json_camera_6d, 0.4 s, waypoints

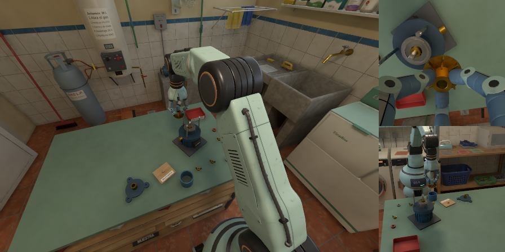R -58 -79 741, 0 70 71, -94 -25 24, 18, tips 0 -16 146, 15 9 146, -14 9 146. Base. Camera 1573, 0 -70 -71
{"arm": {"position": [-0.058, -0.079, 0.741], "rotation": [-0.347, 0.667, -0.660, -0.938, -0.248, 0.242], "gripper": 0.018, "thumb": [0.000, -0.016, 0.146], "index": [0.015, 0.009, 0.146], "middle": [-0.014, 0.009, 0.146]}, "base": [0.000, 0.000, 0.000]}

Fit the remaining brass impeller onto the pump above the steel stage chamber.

{"arm": {"position": [0.001, -0.080, 0.760], "rotation": [-0.357, 0.664, -0.657, -0.934, -0.252, 0.253], "gripper": 0.003, "thumb": [0.000, -0.006, 0.142], "index": [0.004, 0.001, 0.140], "middle": [-0.003, 0.000, 0.139]}, "base": [-0.001, 0.000, 0.000]}
